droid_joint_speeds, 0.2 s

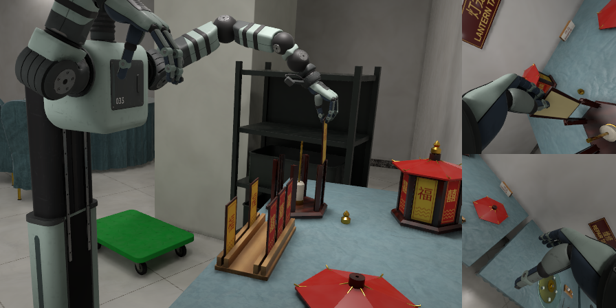R joints 157 -14 -68 112 -65 -22 -7, 428 -364 460, 0 0 -100, 100 0 0, 81, tips 13 -10 103, 18 89 104, 3 90 105, -11 90 102. L joints 140 49 29 88 38 -9 -60, 590 384 316, 3 9 -100, -99 13 -2, 0, tips 13 -33 105, 18 -46 105, 3 -44 106, -11 -44 102. Torso joints 835. Base. Camera 783 -920 487, -35 91 -22, 93 37 4

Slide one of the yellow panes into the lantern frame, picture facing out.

[0.00, -0.01, 0.00, 0.00, 0.00, 0.00, 0.00, 0.00, 0.000, 0.000, 0.000, 0.000, 0.000, 0.000, 0.000, 0.000, 0.000, 0.000, 0.000, 0.000, -0.04, 0.11, -0.01, -0.01, -0.10, -0.02, -0.04, 1.00, 0.000, 0.000, 0.000, 0.000, 0.000, 0.000, 0.000, 0.000, 0.000, 0.000, 0.000, 0.000, 0.000, 0.000, 0.000, 0.00]
